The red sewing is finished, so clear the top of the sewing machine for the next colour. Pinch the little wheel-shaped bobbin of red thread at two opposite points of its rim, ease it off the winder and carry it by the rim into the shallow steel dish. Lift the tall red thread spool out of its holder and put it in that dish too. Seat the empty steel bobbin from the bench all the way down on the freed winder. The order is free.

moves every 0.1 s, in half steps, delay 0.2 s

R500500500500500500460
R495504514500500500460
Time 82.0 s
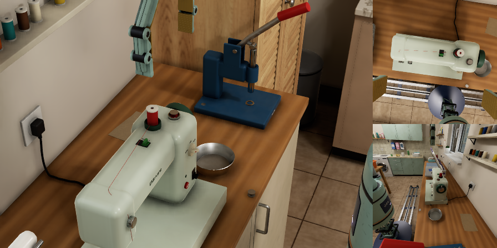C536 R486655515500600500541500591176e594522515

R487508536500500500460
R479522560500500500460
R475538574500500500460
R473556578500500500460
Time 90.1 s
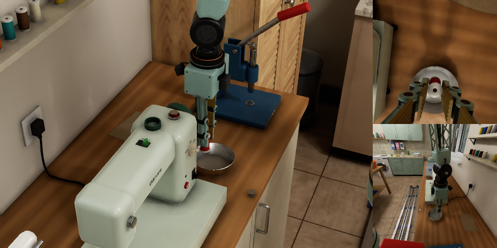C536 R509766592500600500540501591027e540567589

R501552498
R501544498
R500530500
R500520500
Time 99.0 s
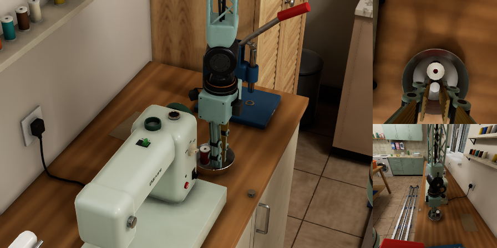C536 R518783588500600500541500591019e528581588

hold
hold
R500496500
R500480500
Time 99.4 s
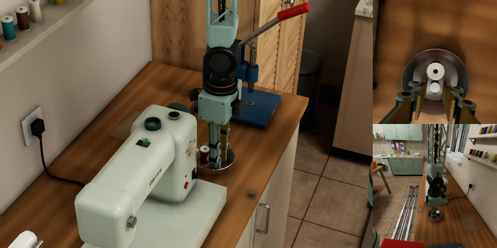C536 R518783588500600500541500591032e528581588

R501456498
R502430497
R506414492
R516418479
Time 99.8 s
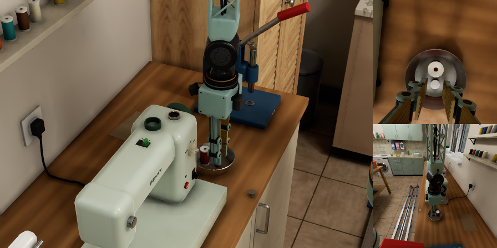C536 R518777588500600500541500591032e531577587

R527432462
R537462443
R548490428
R550520422
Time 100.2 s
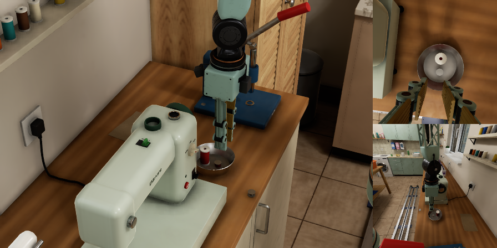C536 R521762584499600500541500591032e546562583

R552540424
R545552432
R538554444
R525542461
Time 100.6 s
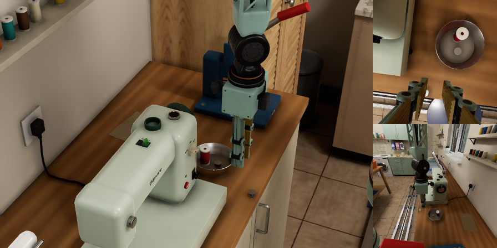C536 R533766566499600500541500591032e545562569

R513528477
R506516492
hold
hold
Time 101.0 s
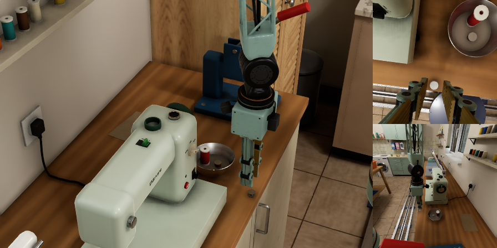C536 R538774559500600501541499591032e538571559

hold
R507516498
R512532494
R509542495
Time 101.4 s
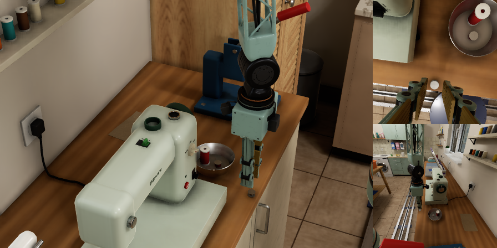C536 R538774559500600500541500591032e537571559

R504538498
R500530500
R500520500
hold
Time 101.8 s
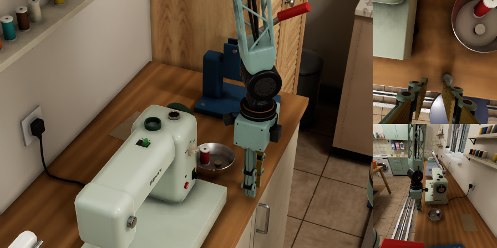C536 R540783558500600500541500591032e531579557

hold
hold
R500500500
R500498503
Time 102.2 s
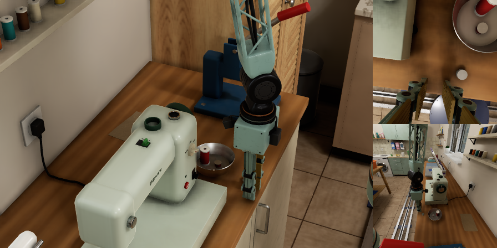C536 R540784558500600500541500591032e529582556

R499478514
R495460529
R494462551
R491480564
R490512558
